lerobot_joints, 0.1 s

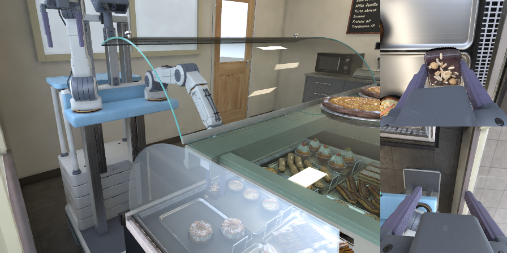R joints 21 -2 77 0 105 -21, 557 -294 636, 0 0 -100, 0 -100 0, 80. L joints -7 72 65 0 43 -78, 822 120 72, -1 0 -100, -100 -9 1, 57. Torso joints 759. Camera 1464 -497 651, -75 57 -33, 61 79 0
{"right_j1.pos": 21.4, "right_j2.pos": -1.8, "right_j3.pos": 76.6, "right_j4.pos": 0.0, "right_j5.pos": 105.2, "right_j6.pos": -21.4, "right_grip.pos": 100, "left_j1.pos": -6.8, "left_j2.pos": 72.2, "left_j3.pos": 65.3, "left_j4.pos": 0.1, "left_j5.pos": 42.9, "left_j6.pos": -78.2, "left_grip.pos": 71, "t1.pos": 759.1}

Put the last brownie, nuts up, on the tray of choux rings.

{"right_j1.pos": 21.4, "right_j2.pos": -1.8, "right_j3.pos": 76.6, "right_j4.pos": 0.0, "right_j5.pos": 105.1, "right_j6.pos": -21.4, "right_grip.pos": 100, "left_j1.pos": -13.1, "left_j2.pos": 75.6, "left_j3.pos": 57.0, "left_j4.pos": 0.1, "left_j5.pos": 47.7, "left_j6.pos": -75.4, "left_grip.pos": 71, "t1.pos": 759.1}
